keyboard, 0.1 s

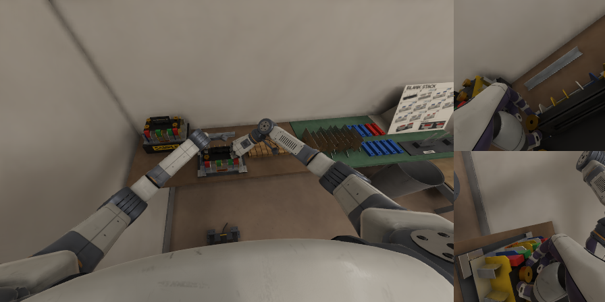R 47 640 457, -29 90 33, -78 -2 -62, 16, tips 15 25 124, 15 68 126, 6 43 73, -10 40 65, -21 39 59. L -112 639 497, -1 100 3, 16 3 -99, 16, tips 15 -26 124, 15 -69 125, 6 -43 74, -10 -41 66, -22 -39 60. Base. Head -7 53. Camera 745, 0 80 60, 100 0 0

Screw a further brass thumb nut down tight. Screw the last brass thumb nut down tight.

R> r1 x7 index 0 -1 0 L> x5 index 0 1 0
